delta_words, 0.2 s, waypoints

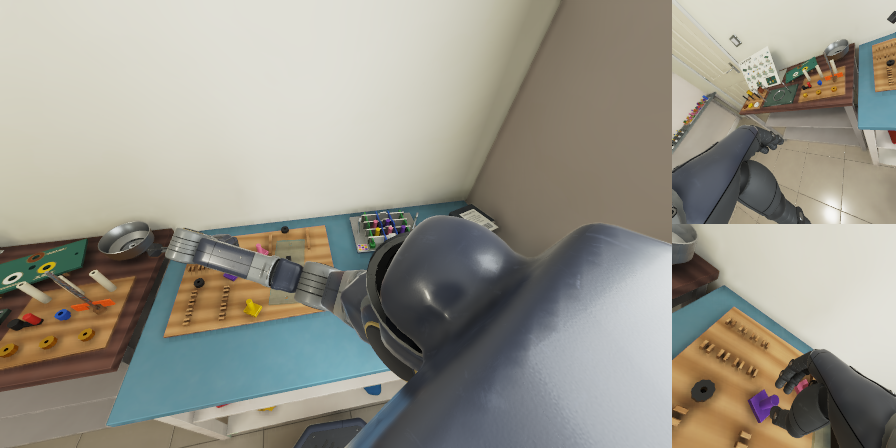R -343 609 458, 1 100 0, -7 0 100, 23, tips 15 28 124, 24 65 125, 6 66 125, -10 40 66, -21 39 59. L -495 320 -194, 0 100 0, 79 0 -62, 96, tips 15 12 123, 21 -106 124, 4 -106 125, -13 -107 122, -28 -104 102. Base. Head -52 44. Camera 693, 0 70 72, 100 0 0

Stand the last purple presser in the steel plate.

R down 3 tipaway 0 open 1t500500500i500500500m500500500r500500499l500501499 L right 0 tipaway 0 B500500500
